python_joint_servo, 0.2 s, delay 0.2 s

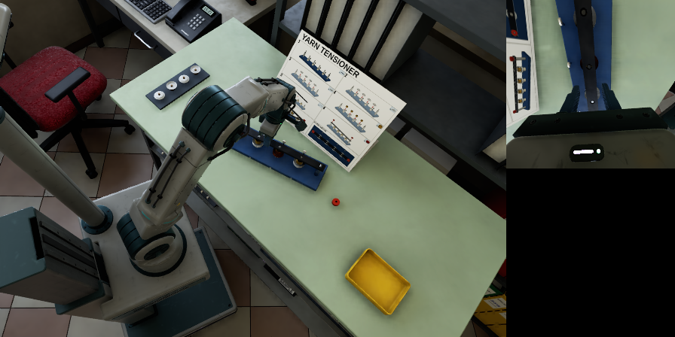R joints -8 28 19 105 -12 48 -94, 512 189 100, 0 0 -100, -80 -60 0, 42. Torso joints 511. Base. Camera 145 -299 1040, 25 38 -89, 90 -42 7
arm.servo_j([-0.138, 0.494, 0.328, 1.841, -0.204, 0.839, -1.648])
arm.gripper.move(0.042)
torso.move(0.511)
base.move(0.000, 0.000, 0.000)

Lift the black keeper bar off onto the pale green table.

arm.servo_j([-0.141, 0.514, 0.322, 1.856, -0.215, 0.805, -1.640])
